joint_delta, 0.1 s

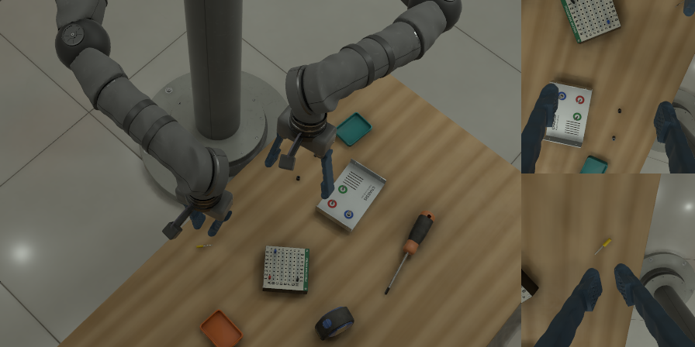R joints 78 6 -79 50 -141 110 38, 662 -40 72, -1 0 -100, -51 -86 0, 16. L joints 81 31 -74 90 -144 118 -22, 609 144 172, 15 -2 -99, -61 -79 -8, 112. Camera 1211 -19 1460, -43 6 -90, 7 100 3

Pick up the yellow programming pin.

R488466509428493466719500 L493474497444494466640500
